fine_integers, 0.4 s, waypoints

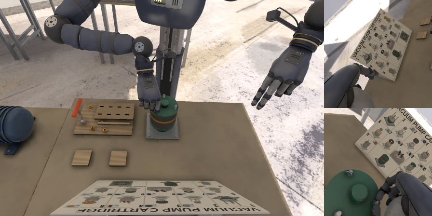R 431 38 981, 0 0 -100, 87 50 0, 3, tips 18 33 107, 19 58 108, 6 44 64, -10 42 58, -22 41 52. L 422 370 1150, 0 0 -100, -91 42 0, 96, tips 15 12 123, 23 -105 125, 7 -106 126, -10 -40 66, -21 -39 60. Base. Camera 864 145 1490, -65 -11 -75, -23 97 6
43077,3764,98094,15750,27168,22,313,1787,3278,10698,1891,5782,10826,618,4399,6410,-985,4174,5769,-2157,4102,5231,42184,37000,114967,-16873,26479,52,9600,1492,1219,12301,2310,-10507,12453,663,-10599,12561,-966,-3987,6574,-2145,-3924,5966,0,0,0

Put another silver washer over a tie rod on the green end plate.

43098,3787,97889,15748,27161,42,0,1781,3607,10557,1940,5377,10623,615,4399,6484,-981,4159,5789,-2124,4104,5217,42170,36989,114979,-16872,26477,53,9600,1484,1234,12311,2321,-10590,12449,668,-10602,12561,-970,-3979,6571,-2149,-3946,5913,-1,3,-1
